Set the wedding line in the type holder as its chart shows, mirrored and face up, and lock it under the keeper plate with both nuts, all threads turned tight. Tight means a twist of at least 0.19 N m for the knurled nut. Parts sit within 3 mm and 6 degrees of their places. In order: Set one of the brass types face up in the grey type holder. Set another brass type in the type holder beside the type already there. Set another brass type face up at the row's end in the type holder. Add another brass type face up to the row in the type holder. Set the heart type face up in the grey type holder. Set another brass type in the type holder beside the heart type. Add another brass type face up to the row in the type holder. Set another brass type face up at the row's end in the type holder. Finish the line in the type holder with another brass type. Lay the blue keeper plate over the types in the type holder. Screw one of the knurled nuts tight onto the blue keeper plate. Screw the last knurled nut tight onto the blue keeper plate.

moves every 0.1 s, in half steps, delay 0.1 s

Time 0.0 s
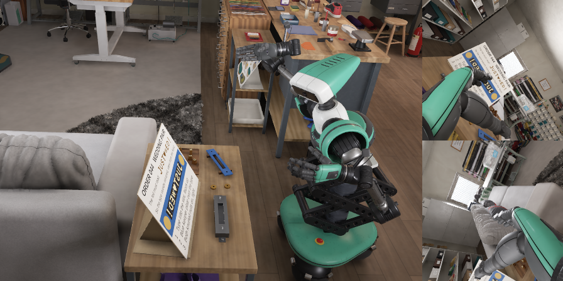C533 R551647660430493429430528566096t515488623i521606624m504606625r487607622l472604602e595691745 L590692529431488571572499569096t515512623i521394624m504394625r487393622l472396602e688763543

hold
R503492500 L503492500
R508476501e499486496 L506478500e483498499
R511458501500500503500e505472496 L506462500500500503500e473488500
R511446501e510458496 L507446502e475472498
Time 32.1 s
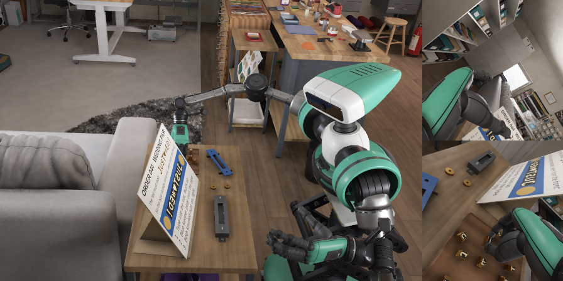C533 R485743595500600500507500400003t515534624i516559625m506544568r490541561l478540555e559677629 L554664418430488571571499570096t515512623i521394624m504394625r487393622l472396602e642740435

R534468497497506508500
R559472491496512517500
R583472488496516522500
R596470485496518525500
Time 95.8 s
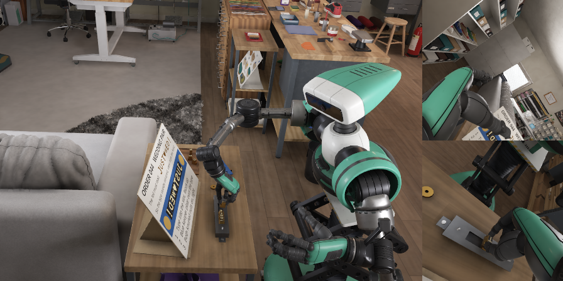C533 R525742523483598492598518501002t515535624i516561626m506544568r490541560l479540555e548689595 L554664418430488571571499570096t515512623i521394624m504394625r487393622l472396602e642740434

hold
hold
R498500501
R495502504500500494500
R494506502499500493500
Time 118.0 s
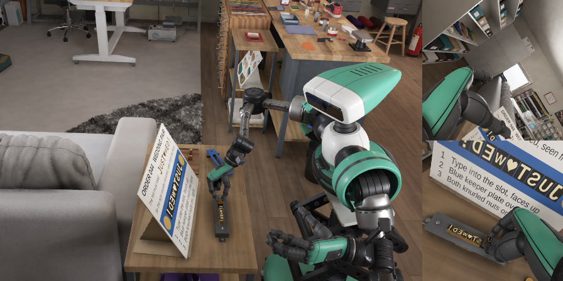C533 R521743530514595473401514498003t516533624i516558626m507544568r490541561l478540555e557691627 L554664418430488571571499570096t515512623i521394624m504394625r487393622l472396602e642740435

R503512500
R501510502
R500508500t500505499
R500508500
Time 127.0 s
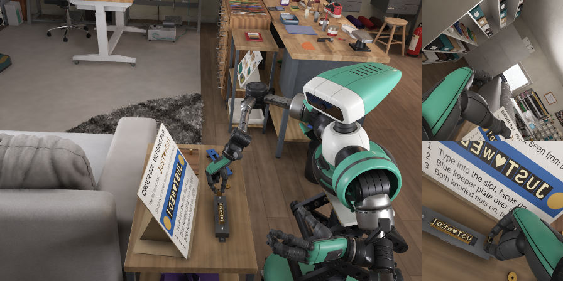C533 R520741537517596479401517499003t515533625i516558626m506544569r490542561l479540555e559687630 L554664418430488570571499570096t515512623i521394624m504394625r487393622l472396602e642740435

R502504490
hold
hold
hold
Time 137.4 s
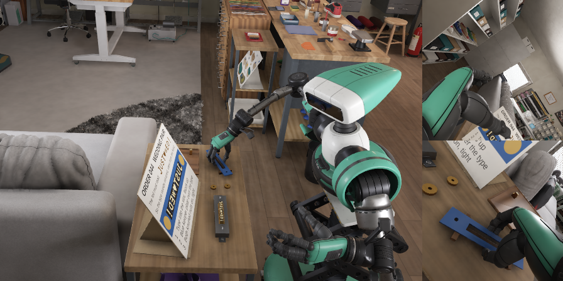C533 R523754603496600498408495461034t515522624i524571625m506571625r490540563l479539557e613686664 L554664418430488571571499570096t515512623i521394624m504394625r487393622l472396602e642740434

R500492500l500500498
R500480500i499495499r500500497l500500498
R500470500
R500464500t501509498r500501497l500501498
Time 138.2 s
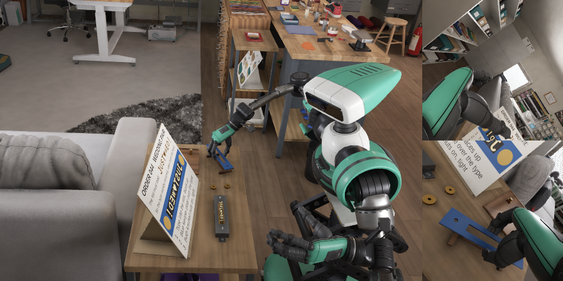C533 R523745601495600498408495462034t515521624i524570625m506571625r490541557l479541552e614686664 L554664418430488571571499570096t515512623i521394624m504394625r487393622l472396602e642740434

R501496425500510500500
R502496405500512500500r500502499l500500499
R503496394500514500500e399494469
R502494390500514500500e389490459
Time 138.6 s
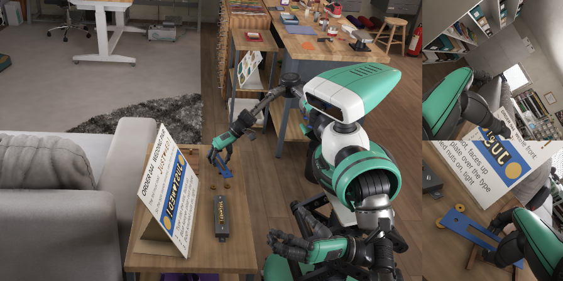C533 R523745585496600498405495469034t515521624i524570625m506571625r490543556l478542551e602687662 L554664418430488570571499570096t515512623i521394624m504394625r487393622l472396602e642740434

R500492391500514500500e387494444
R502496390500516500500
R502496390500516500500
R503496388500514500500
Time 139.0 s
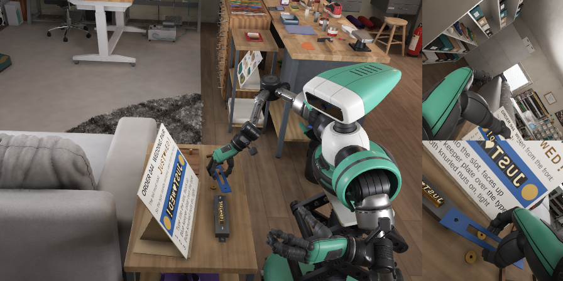C533 R523744561496600499402495480034t515521624i524570625m506571625r490543556l478542551e578686650 L554664418430488570571499570096t515512623i521394624m504394625r487393622l472396602e642740434

R503496388500514500500e409502393
R502496390498514501500e422498390
R503494391498514501500e435502384
R504494398500514500500e449506388
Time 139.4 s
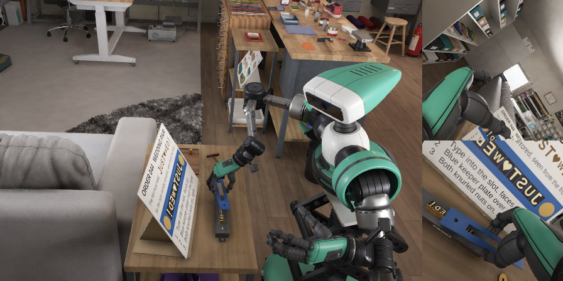C533 R522743538496600499401496491034t515521624i524570625m506571625r490543556l478542551e558686629 L554664418430488570571499570096t515512623i521394624m504394625r487393622l472396602e642740435

R503498409500512500500e464506398
R501504435498508501500e479506425
R501510459498504501500
R500512482
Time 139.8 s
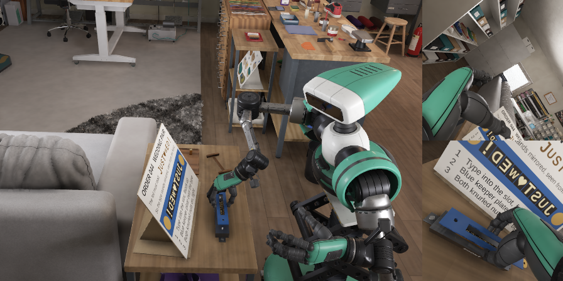C533 R523744521496600499400496499034t515521624i524570625m506571625r490543556l478542551e549688608 L554664418430488570571499570096t515512623i521394624m504394625r487393622l472396602e642740435

R500512494
R502506499500500500500
hold
hold
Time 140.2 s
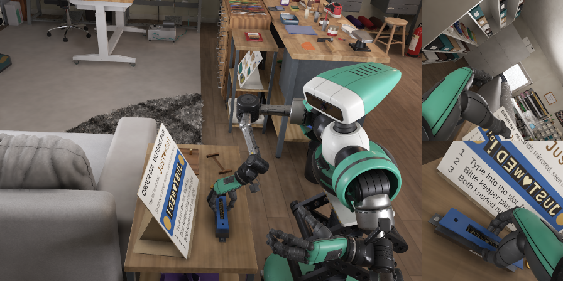C533 R523746519496600499400496499034t515521624i524570625m506571625r490543556l478542551e549689605 L554664418430488571571499570096t515512623i521394624m504394625r487393622l472396602e642740434

hold
hold
hold
R500500500502502499500
R499504498
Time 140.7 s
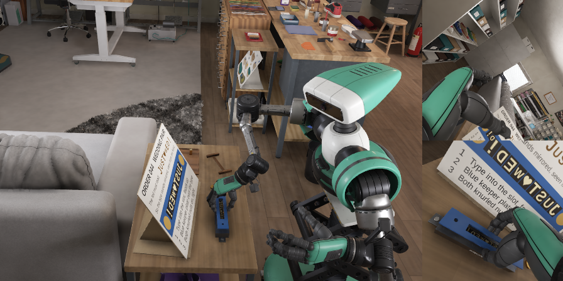C533 R523746519496600499400496499034t515521624i524570625m506571625r490543556l478542551e549689605 L554664418430488571571499570096t515512623i521394624m504394625r487393622l472396602e642740434

R499506498500500500500
R500506500
R501504502
R500502500
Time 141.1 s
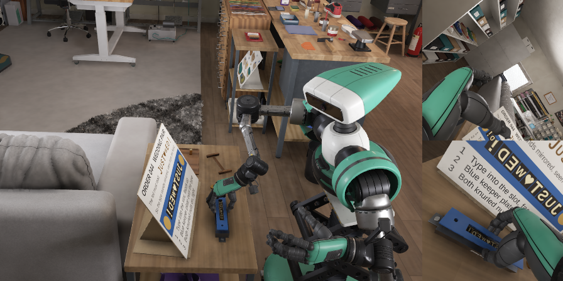C533 R522748519496600500400496500034t515521624i524570625m506571625r490543556l478542551e549690604 L554664418430488571571499570096t515512623i521394624m504394625r487393622l472396602e642740434

R498502501
R501500502
R504500502
R502498499
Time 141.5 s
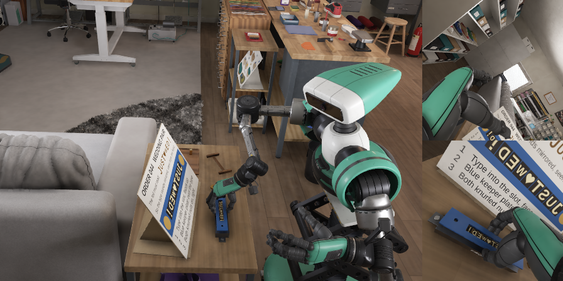C533 R522748519496600500400496500034t515521624i524570625m506571625r490543556l478542551e549690604 L554664418430488571571499570096t515512623i521394624m504394625r487393622l472396602e642740435

hold
R500498497
R503500500t502509499
R501500502
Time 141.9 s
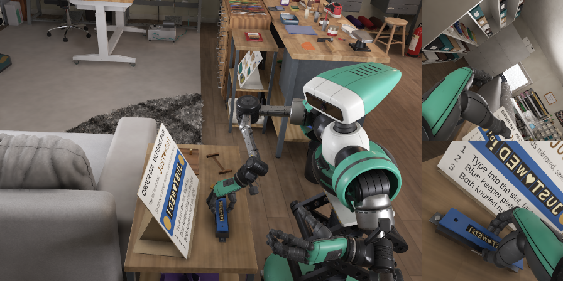C533 R522748519496600500400496500034t515521624i524570625m506571625r490543556l478542551e549690604 L554664418430488571571499570096t515512623i521394624m504394625r487393622l472396602e642740435

R497500503
R498498501
R503500500
hold
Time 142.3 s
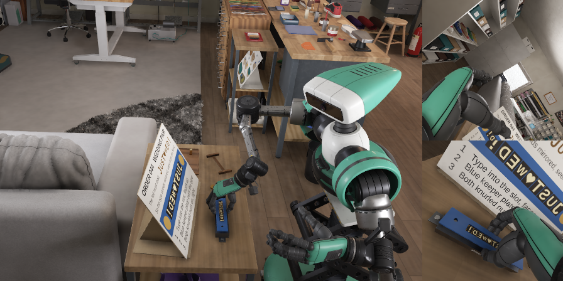C533 R522749519496600500400496500034t516521624i524570625m507571625r490543556l478542551e549690604 L554664418430488571571499570096t515512623i521394624m504394625r487393622l472396602e642740435

R500502500
R500502500
R500504500
hold
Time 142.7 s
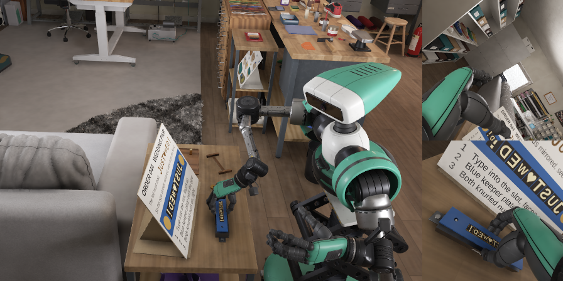C533 R523749519496600500400496500034t516521624i524570625m506571625r490543556l478542551e549691604 L554664418430488571571499570096t515512623i521394624m504394625r487393622l472396602e642740435

hold
Rt500507499i500497500m500497500
R500498500t500502500i500499500m500499500
R500494500t500499500i500501500m500501500
R500488500t500499500
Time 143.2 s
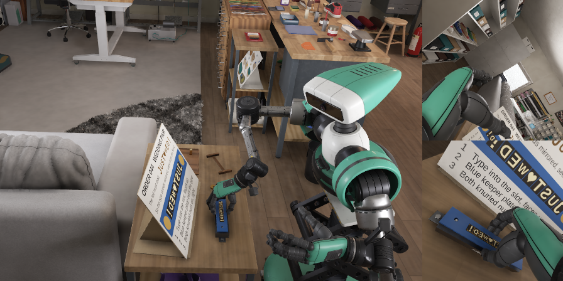C533 R522749519496600500400496500035t515521625i524571626m507571625r490543556l478542551e549691604 L554664418430488571571499570096t515512623i521394624m504394625r487393622l472396602e642740435

R500476500t500498500i500502500m500502500
R500470500t500497500i500504500m500504500r500499502l500499501
R500474500i500504500r500498506l501498505
R500484500r500498504l501499504e500486500
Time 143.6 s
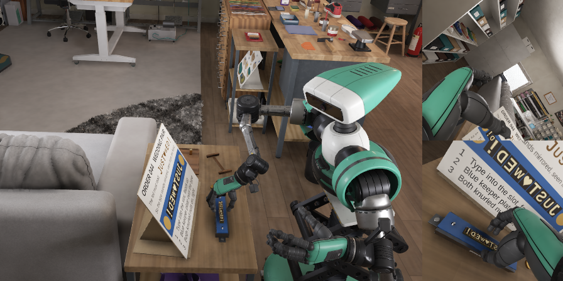C533 R522745519496600500400496499039t515519625i524573625m507573625r490543556l478541551e549689605 L554664418430488571571499570096t515512623i521394624m504394625r487393622l472396602e642740435

R500492500m500501500r500497504l501499506
Rr500498504
Rl500499504
Rl500500502
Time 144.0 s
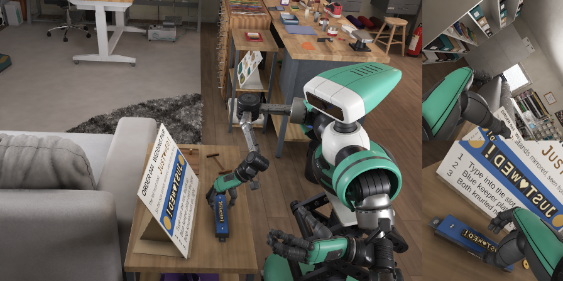C533 R522743519496600500400496500043t515518625i524575625m507575625r490540562l479539557e549688604 L554664418430488570571499570096t515512623i521394624m504394625r487393622l472396602e642740435

Rr500500502
Rt499497500i499505501m499496498
Rt499488501i497515502m498483488r500501501
Rt500478500i495523500m499470468r500501501
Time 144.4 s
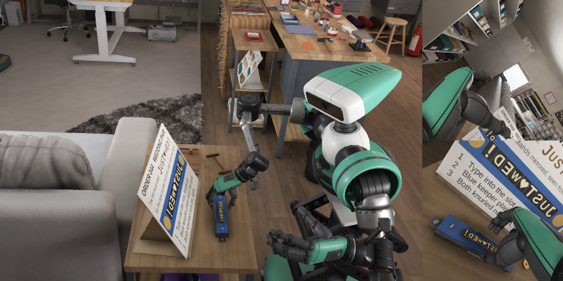C533 R522743519496600500400496500045t515516625i523578626m506573624r490539565l478539559e549688604 L554664418430488571571499570096t515512623i521394624m504394625r487393622l472396602e642740435

Rt500475498i494524497m500474458
Rt500481497i494515496m501486467
Rt500490498m501497484
Ri498502499m501499494
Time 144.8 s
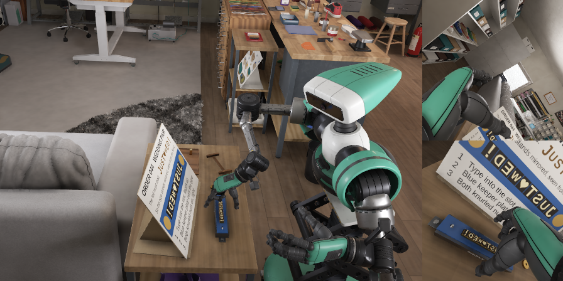C533 R522743519496600500400496500069t515490623i516604624m506543580r490540566l478539559e549688604 L554664418430488571571499570096t515512623i521394624m504394625r487393622l472396602e642740435

Rm500500495
hold
hold
hold
R501500502t500504501i500498501
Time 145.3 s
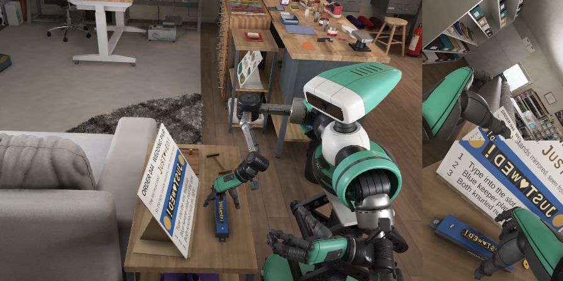C533 R522743519496600500400496500072t515488623i515606623m506543574r490540566l478539559e549688604 L554664418430488571571499570096t515512623i521394624m504394625r487393622l472396602e642740435

R498500507500502500500t500511502i500487502
R497500518500506500500t500515501i500482498
R494502548499518498500t500513498
R489506579500530497500t500510493i500490489
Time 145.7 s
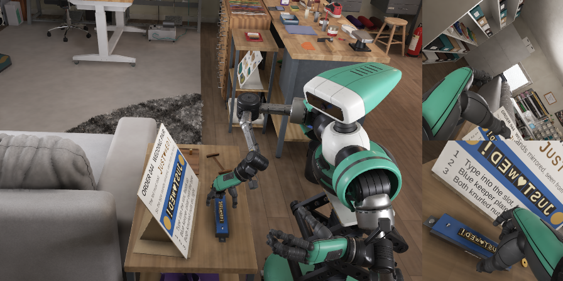C533 R522743522496600500400496503051t515500625i515589624m506543574r490540566l478539559e549688606 L554664418430488571571499570096t515512623i521394624m504394625r487393622l472396602e642740435

R484510610500542497500t500510487i501490485e520502568
R483512626499548496500t501510485i501489487e527500580
R483512629499548496500t501510488i501490493e533502580
R485512617500544497500t500505494i500497498e534504569
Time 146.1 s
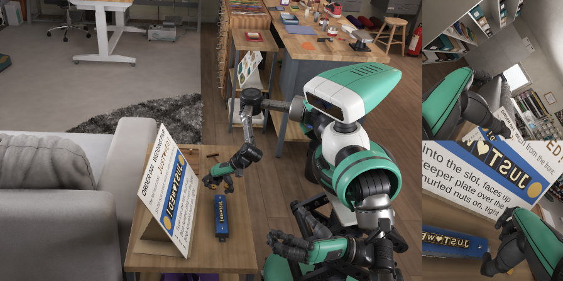C533 R519746545498600499406499534031t516514610i516576608m506543574r490540566l478539559e553689619 L554664418430488571571499570096t515512623i521394624m504394625r487393622l472396602e642740435

R490514586500532497500t500503498i500497500
R494520553500520497500t500505499
R496528525502510499500t500502499i500497499m500500499
R498532507t500501500i500499500m501500500
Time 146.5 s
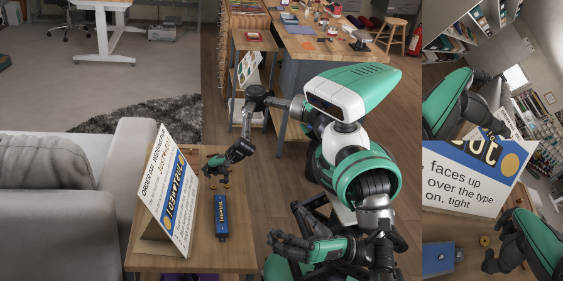C533 R518749562500600499415501552023t516520606i517572608m506543574r490540566l478539559e560690631 L554664418430488571571499570096t515512623i521394624m504394625r487393622l472396602e642740435

R500526500i500499500
R500514500t500502500i500497500m500500499r500500499l501500499
Rt501501500i500499500m499500500r500500501l501500500
Rt501502500i500501500r500500501
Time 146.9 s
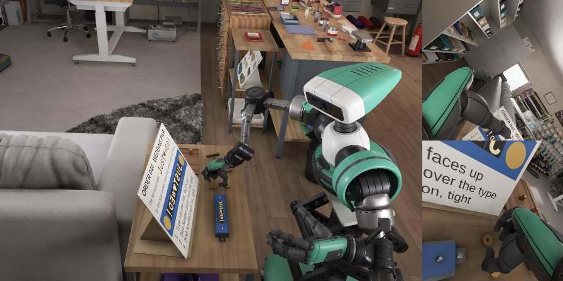C533 R517754562500600499415500553020t516521606i517570608m506543574r490540565l479539559e560692631 L554664418430488571571499570096t515512623i521394624m504394625r487393622l472396602e642740435

Rm500500501r500500501l500500501
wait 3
R498500501
R498504501
R498510501500502500500
R500518500
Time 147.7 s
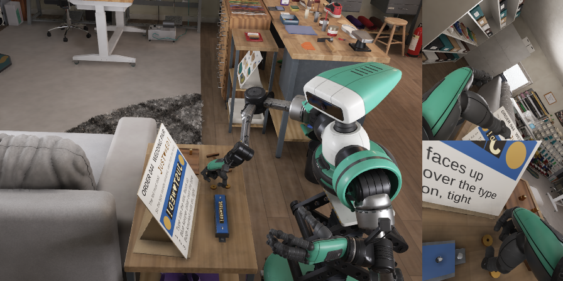C533 R517754562500600499415500553020t517522607i517571608m506543574r490540566l479539560e560693631 L554664418430488571571499570096t515512623i521394624m504394625r487393622l472396602e642740435

R500522500
R500520500
R500514500t500503500i500497500
R500508500t500505500i500495500
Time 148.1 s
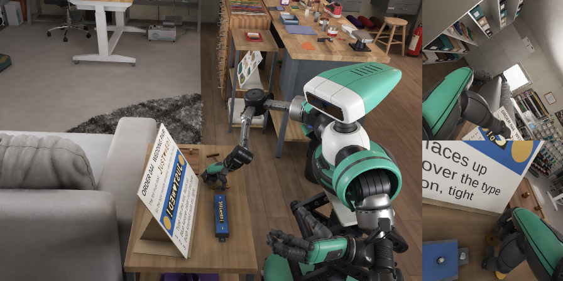C533 R517758562500600499415500553020t517522607i517571608m506543574r490540566l479539560e560695630 L554664418430488570571499570096t515512623i521394624m504394625r487393622l472396602e642740435

hold
Ri500495500
Ri500495500
Rt500501500
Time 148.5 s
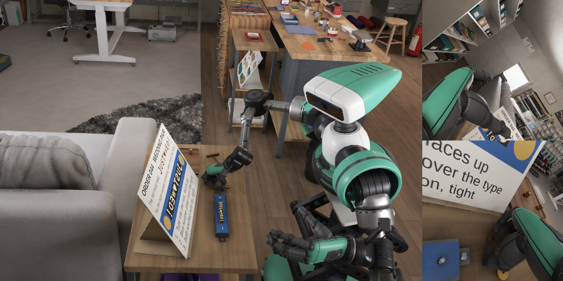C533 R517759562500600499415500553013t517527607i517567607m506543574r490540566l479539560e560695630 L554664418430488571571499570096t515512623i521394624m504394625r487393622l472396602e642740435

Ri500500501
Rt500500499i500499499m500500499r500500499l500500499
Rt500501499i500498499m500500497r500500497l500500497
Rt501503499i501496499
Rm500500497r500500497
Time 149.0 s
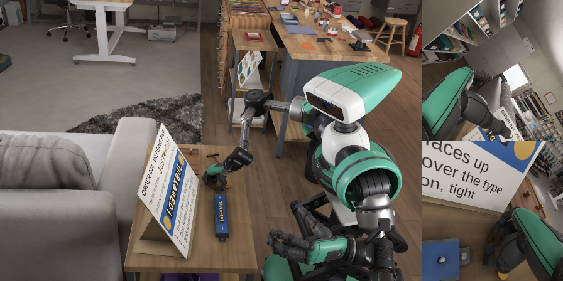C533 R517760562500600499415500553011t517528606i518564607m506543573r490540565l479539558e560695630 L554664418430488570571499570096t515512623i521394624m504394625r487393622l472396602e642740435

R500496500m500500497r500500497l501501498
R500490500m500500497r500500497l501501498
R500474500t500502499m500500497l500501498e497482503
R500460500r500501498l500500498
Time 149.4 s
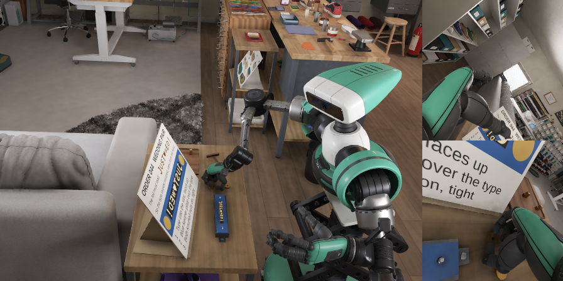C533 R517758562500600499415500553010t518529607i518564608m506543569r490540561l479540555e560695630 L554664418430488570571499570096t515512623i521394624m504394625r487393622l472396602e642740435

R500454500
R502454499500498500500m500501499l500500499
R504468486500490500500
R508482469500478500500
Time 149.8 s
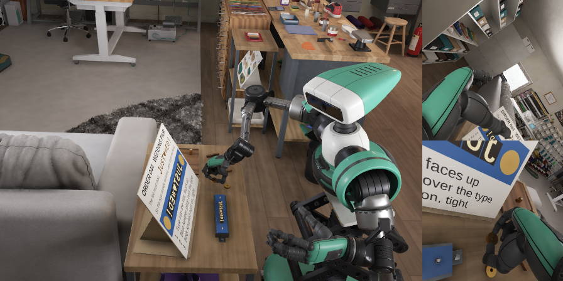C533 R517749562500600499415500552010t518529606i518564608m506544567r490541560l479540554e560691631 L554664418430488571571499570096t515512623i521394624m504394625r487393622l472396602e642740434

R514490443500460500500
R521494421500444500500e486490478
R522498416500440500500e486490475
R520500426500446500500e489496478
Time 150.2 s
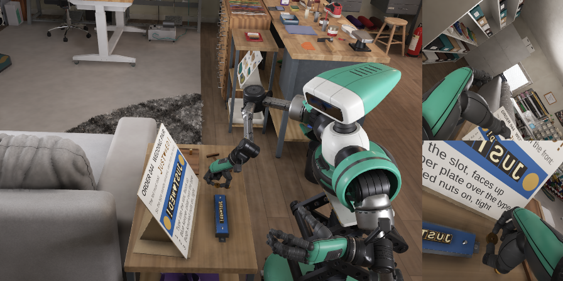C533 R520747548500600500403500523010t518529606i518564608m506544567r490541560l478540554e558689628 L554664418430488570571499570096t515512623i521394624m504394625r487393622l472396602e642740434

R514504453500462500500e494502487
R507510478500482500500e497506497
R502508493497494500500e500504500
R500504497
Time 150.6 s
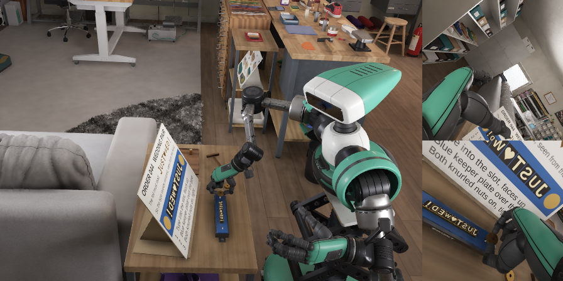C533 R522749540500600500400500500010t518529606i518564608m506544567r490541560l478540554e556689624 L554664418430488570571499570096t515512623i521394624m504394625r487393622l472396602e642740435

hold
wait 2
R500502500
R500506500
R502508499
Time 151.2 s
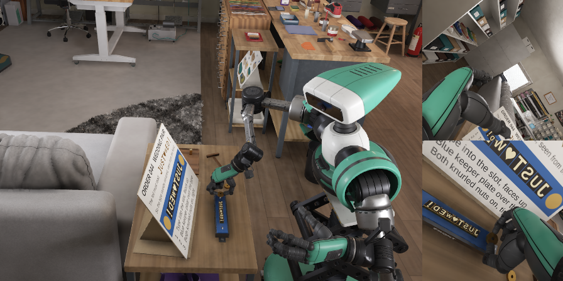C533 R522749540500600499400500500010t518529606i518564608m506544567r490541560l478540554e556689625 L554664418430488571571499570096t515512623i521394624m504394625r487393622l472396602e642740434

R503506500
R501504502
R498504501
R498504501
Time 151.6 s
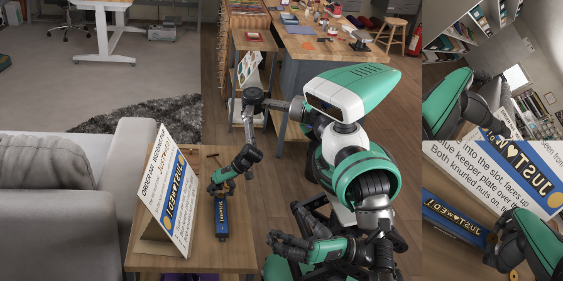C533 R523750539500600499400500500010t518529606i518564608m506544567r490541560l478540554e556690625 L554664418430488571571499570096t515512623i521394624m504394625r487393622l472396602e642740434

R498502501
R498502501
R500502500
R502504499
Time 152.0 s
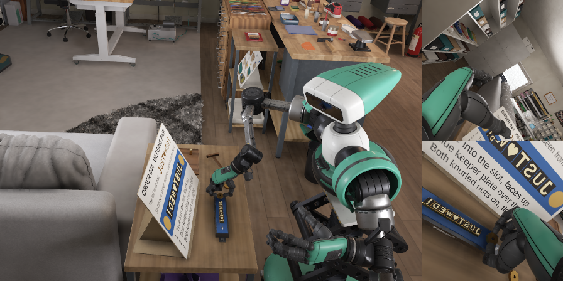C533 R522751540500600499400500500010t518529606i518564608m506544567r490541560l478540554e556690625 L554664418430488571571499570096t515512623i521394624m504394625r487393622l472396602e642740434

R500504500
R500502500
hold
hold
R493500501t499501500i500498499
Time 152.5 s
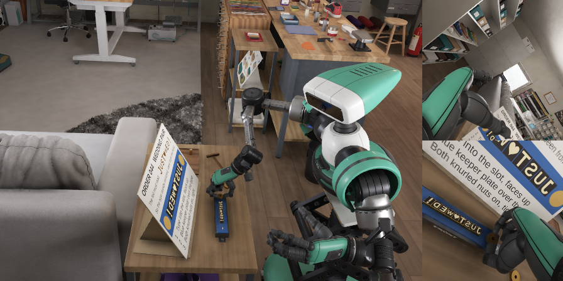C533 R522752540500600499400500500010t518529606i518564608m506544567r490541560l478540554e556691625 L554664418430488571571499570096t515512623i521394624m504394625r487393622l472396602e642740434

R487500498t500500501i500499500
R482500486t500499500i500501500
R486502478t500499499i500502500
R507502483
